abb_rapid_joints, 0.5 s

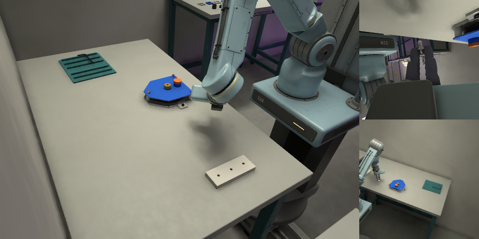R joints 11 43 29 114 -68 89 -30, 438 -17 66, -43 -51 -75, 77 -64 -1, 8. Torso joints 529. Base. Camera 924 502 543, -44 -65 -62, -85 52 6
MoveAbsJ [11.3,42.9,28.9,113.7,-67.7,88.7,-30.4], vmax, fine, tool0;
g_MoveTo 8.2;
Set_torso [529.5];
Set_base [0.0,0.0,0.0];

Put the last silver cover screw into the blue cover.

MoveAbsJ [4.1,50.8,10.4,109.6,-88.9,105.8,-46.0], vmax, fine, tool0;
g_MoveTo 0.0;
